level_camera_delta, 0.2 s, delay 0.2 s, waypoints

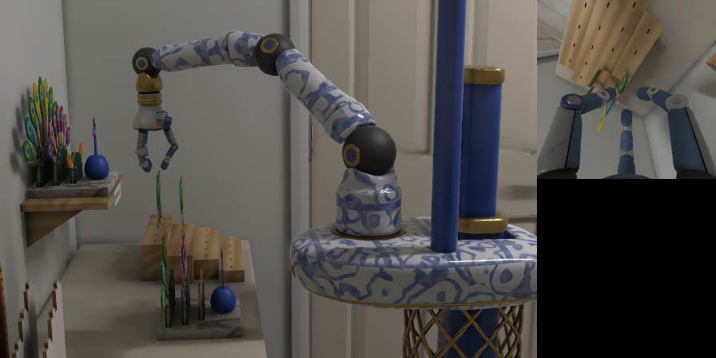R -291 359 1934, 1 100 0, -100 1 -8, 34, tips 0 -25 146, 22 12 147, -22 13 147. Base. Camera 1394, 0 20 98, 100 1 0

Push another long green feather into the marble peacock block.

R500515499502500500492t500505500i496498500m504497500 B500500500
